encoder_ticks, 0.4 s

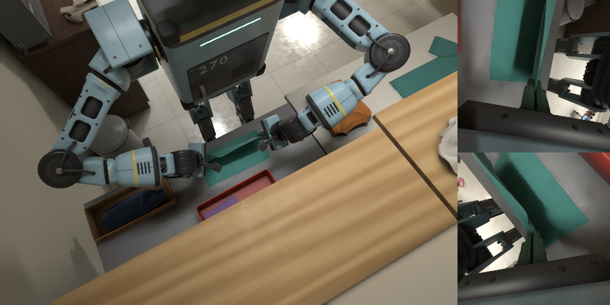R joints 75 61 -104 129 79 -54 8, 223 -179 86, -26 38 -89, 78 -47 -42, 2. L joints 92 22 -119 109 103 -52 -16, 247 35 90, -46 -23 -86, -89 8 45, 2. Torso joints 500. Base. Camera 610 -234 1045, -35 13 -93, 47 88 -6
2899,2739,861,3512,2945,1432,2138,2,3099,2303,699,3287,3225,1459,1862,2,500,0,0,2048

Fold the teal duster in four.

2908,2725,844,3485,2940,1449,2127,3,3094,2292,690,3252,3230,1465,1837,3,500,0,0,2048
